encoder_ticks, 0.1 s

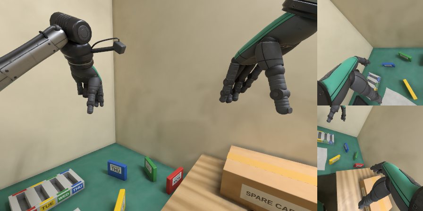R joints 19 128 41 108 124 -87 39, 355 -237 1313, 0 0 -100, 100 0 0, 96, tips 15 -12 123, 21 106 124, 4 106 125, -13 107 122, -28 104 102. L joints 111 13 -50 62 53 -105 35, 611 87 1259, 0 0 -100, -100 0 0, 96, tips 15 12 123, 24 -105 124, 6 -106 125, -10 -40 66, -21 -39 59. Torso joints 230. Base. Head -13 2. Camera 156 -20 1339, 96 -22 -17, -22 -97 3
2262,3504,2515,3276,3464,1053,2491,96,15,-12,123,21,106,124,4,106,125,-13,107,122,-28,104,102,3314,2200,1476,2749,2646,849,2444,96,15,12,123,24,-105,124,6,-106,125,-10,-40,66,-21,-39,59,230,0,0,2048,1901,2068

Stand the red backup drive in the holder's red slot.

2264,3503,2515,3277,3464,1052,2492,96,15,-12,123,21,106,124,4,106,125,-13,107,122,-28,104,102,3314,2201,1476,2753,2646,847,2445,96,15,12,123,24,-106,124,5,-106,125,-10,-41,66,-21,-39,60,230,36,-11,2047,1901,2068
